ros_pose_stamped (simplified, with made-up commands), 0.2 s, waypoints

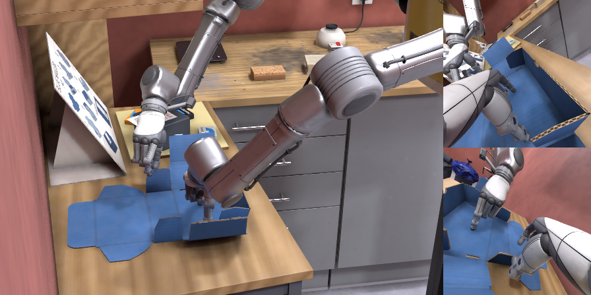R 759 -121 58, 12 24 -96, 41 87 27, 16, tips 17 31 120, 17 79 123, 7 47 80, -11 43 72. L 665 24 17, 1 -1 -100, 5 100 -1, 63, tips 10 4 134, 16 -104 136, 7 -47 72, -11 -45 64. Base. Camera 985 1333 911, -23 -85 -47, -96 27 -1
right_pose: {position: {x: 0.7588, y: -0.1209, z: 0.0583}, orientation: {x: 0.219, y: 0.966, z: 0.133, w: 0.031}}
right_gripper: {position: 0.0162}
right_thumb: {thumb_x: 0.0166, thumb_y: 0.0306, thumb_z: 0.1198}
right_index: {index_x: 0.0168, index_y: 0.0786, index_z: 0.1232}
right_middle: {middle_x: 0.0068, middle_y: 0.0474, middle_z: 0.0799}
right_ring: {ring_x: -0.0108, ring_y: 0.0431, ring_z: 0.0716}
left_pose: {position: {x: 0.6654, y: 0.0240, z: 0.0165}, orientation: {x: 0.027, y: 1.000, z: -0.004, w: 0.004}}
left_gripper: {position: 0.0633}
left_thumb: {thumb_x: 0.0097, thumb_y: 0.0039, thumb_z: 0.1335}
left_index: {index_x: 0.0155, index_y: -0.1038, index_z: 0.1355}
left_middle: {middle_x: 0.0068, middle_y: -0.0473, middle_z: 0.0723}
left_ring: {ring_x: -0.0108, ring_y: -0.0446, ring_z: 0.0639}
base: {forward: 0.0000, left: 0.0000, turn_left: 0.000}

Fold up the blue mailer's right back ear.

right_pose: {position: {x: 0.7636, y: -0.0949, z: 0.0572}, orientation: {x: 0.220, y: 0.966, z: 0.136, w: 0.030}}
right_gripper: {position: 0.0122}
right_thumb: {thumb_x: 0.0170, thumb_y: 0.0340, thumb_z: 0.1204}
right_index: {index_x: 0.0168, index_y: 0.0792, index_z: 0.1240}
right_middle: {middle_x: 0.0069, middle_y: 0.0470, middle_z: 0.0802}
right_ring: {ring_x: -0.0108, ring_y: 0.0437, ring_z: 0.0708}
left_pose: {position: {x: 0.6639, y: 0.0267, z: -0.0026}, orientation: {x: 0.027, y: 1.000, z: 0.007, w: 0.000}}
left_gripper: {position: 0.0603}
left_thumb: {thumb_x: 0.0097, thumb_y: 0.0011, thumb_z: 0.1345}
left_index: {index_x: 0.0165, index_y: -0.1029, index_z: 0.1357}
left_middle: {middle_x: 0.0068, middle_y: -0.0476, middle_z: 0.0751}
left_ring: {ring_x: -0.0106, ring_y: -0.0439, ring_z: 0.0674}
base: {forward: 0.0000, left: 0.0002, turn_left: 0.001}
